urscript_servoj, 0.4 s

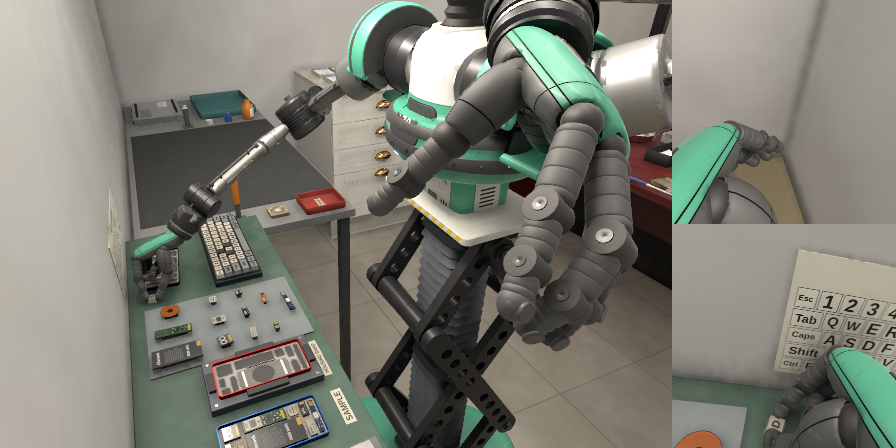R joints 37 48 -61 84 28 -29 76, 570 -215 22, 19 41 -89, 96 -27 8, 3, tips 15 32 125, 16 58 126, 6 44 68, -10 41 60, -21 40 55. L joints 51 125 -28 131 -112 75 -46, 377 497 500, 73 6 -68, 4 -100 -5, 96, tips 15 12 123, 21 -106 124, 4 -106 125, -13 -107 122, -28 -104 102. Torso joints 382. Base. Camera 504 666 626, -33 -81 -49, -92 38 -2
servoj([0.6485, 0.8406, -1.0634, 1.4651, 0.4882, -0.5073, 1.3243]) # right
rq_move(246) # right
set_thumb([0.015, 0.032, 0.125]) # right
set_index([0.016, 0.058, 0.126]) # right
set_middle([0.006, 0.044, 0.068]) # right
set_ring([-0.010, 0.041, 0.060]) # right
set_little([-0.021, 0.040, 0.055]) # right
servoj([0.8861, 2.1804, -0.4906, 2.2924, -1.9563, 1.3010, -0.8071]) # left
rq_move(0) # left
set_thumb([0.015, 0.012, 0.123]) # left
set_index([0.021, -0.106, 0.124]) # left
set_middle([0.004, -0.106, 0.125]) # left
set_ring([-0.013, -0.107, 0.122]) # left
set_little([-0.028, -0.104, 0.102]) # left
set_torso([0.382])
set_base([0.000, 0.000, 0.0000])

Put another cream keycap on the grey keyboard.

servoj([0.5623, 0.9075, -0.9558, 1.7168, 0.2684, -0.8010, 1.6478]) # right
rq_move(255) # right
set_thumb([0.016, 0.038, 0.123]) # right
set_index([0.017, 0.052, 0.125]) # right
set_little([-0.020, 0.040, 0.055]) # right
servoj([0.8864, 2.1805, -0.4886, 2.2915, -1.9546, 1.3021, -0.8085]) # left
set_base([0.000, 0.000, 0.0002])
